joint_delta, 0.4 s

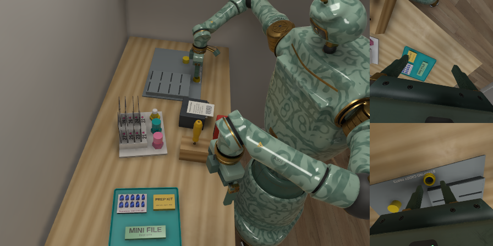R joints 73 101 -89 119 -119 78 -159, 308 -488 66, -1 2 -100, 40 91 1, 44. L joints 116 45 -94 94 142 -119 89, 521 245 277, 0 0 -100, 0 100 0, 110. Torso joints 284. Base. Camera 788 604 955, -26 -63 -73, -95 30 8

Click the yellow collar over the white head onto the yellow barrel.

R497506497500502493497500 B500500500
